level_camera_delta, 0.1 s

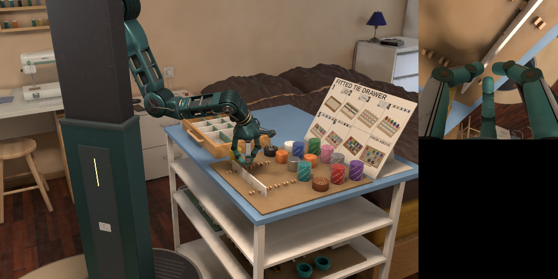R 113 638 1298, -1 100 0, -85 0 -52, 15, tips 0 -16 152, 13 8 152, -14 8 152. Base. Camera 724, -1 39 92, 100 3 0

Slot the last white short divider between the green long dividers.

R501515491499512500501t500499500i499500500m500500500 B500500500
